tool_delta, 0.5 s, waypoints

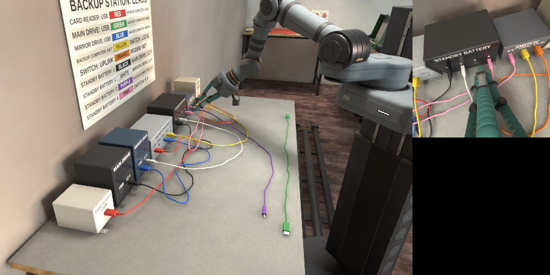R -38 471 1229, -72 67 19, -10 -37 92, 13. Base. Camera 552, 1 45 89, 100 -1 0

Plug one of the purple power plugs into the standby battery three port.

R496485532502500498487 B500500500
